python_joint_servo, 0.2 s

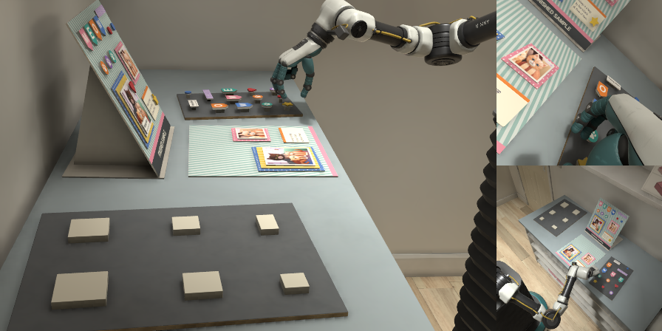R joints 13 61 107 52 -71 21, 495 -474 69, -1 0 -100, 100 -8 -1, 37, tips 15 21 124, 24 73 125, 6 73 125, -10 40 65, -21 39 59. Torso joints 273. Base. Camera 1007 960 506, -25 -89 -39, -97 25 4
arm.servo_j([0.226, 1.068, 1.870, 0.901, -1.237, 0.360])
arm.gripper.move(0.037)
arm.move_thumb(0.015, 0.021, 0.124)
arm.move_index(0.024, 0.073, 0.125)
arm.move_middle(0.006, 0.073, 0.125)
arm.move_ring(-0.010, 0.040, 0.065)
arm.move_little(-0.021, 0.039, 0.059)
torso.move(0.273)
base.move(0.000, 0.000, 0.000)

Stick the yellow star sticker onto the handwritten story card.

arm.servo_j([0.195, 1.168, 1.795, 1.010, -1.137, 0.297])
arm.gripper.move(0.035)
arm.move_thumb(0.015, 0.022, 0.124)
arm.move_index(0.024, 0.072, 0.125)
arm.move_middle(0.006, 0.072, 0.125)
arm.move_little(-0.021, 0.040, 0.059)
